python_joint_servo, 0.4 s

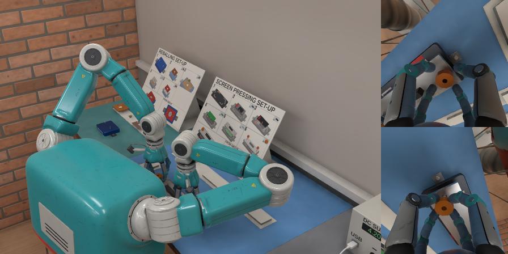R joints 89 49 -53 139 -73 99 -165, 271 -136 72, -1 0 -100, -11 99 0, 27, tips 0 -20 123, 19 0 122, 0 20 123, -21 0 123. L joints 149 36 -119 123 -44 45 164, 312 57 62, 0 0 -100, 10 99 0, 46, tips 0 30 123, 29 0 123, 0 -29 123, -29 0 123. Torso joints 292. Base. Camera -498 -955 938, 62 63 -47, 71 -71 -3
right.servo_j([1.559, 0.859, -0.932, 2.434, -1.279, 1.727, -2.886])
right.gripper.move(0.027)
right.move_thumb(0.000, -0.020, 0.123)
right.move_index(0.019, 0.000, 0.122)
right.move_middle(0.000, 0.020, 0.123)
right.move_ring(-0.021, 0.000, 0.123)
left.servo_j([2.594, 0.625, -2.078, 2.154, -0.776, 0.777, 2.868])
left.gripper.move(0.046)
left.move_thumb(0.000, 0.030, 0.123)
left.move_index(0.029, 0.000, 0.123)
left.move_middle(0.000, -0.029, 0.123)
left.move_ring(-0.029, 0.000, 0.123)
torso.move(0.292)
base.move(0.000, 0.000, 0.000)

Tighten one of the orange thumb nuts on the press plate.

right.servo_j([1.531, 0.859, -0.946, 2.454, -1.312, 1.722, -2.904])
right.gripper.move(0.012)
right.move_thumb(0.000, -0.014, 0.120)
right.move_index(0.012, -0.001, 0.119)
right.move_middle(-0.001, 0.011, 0.119)
right.move_ring(-0.011, -0.001, 0.119)
left.move_thumb(0.000, 0.029, 0.123)
left.move_index(0.030, 0.000, 0.123)
left.move_middle(0.000, -0.030, 0.123)
left.move_ring(-0.030, 0.000, 0.123)
